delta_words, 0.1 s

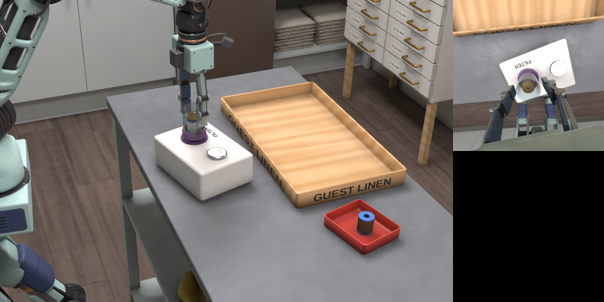R -76 816 1493, -1 100 0, 50 0 -86, 68. Base. Camera 974, 0 53 85, 100 0 0

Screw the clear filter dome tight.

R right 0 tipaway 0 close 40
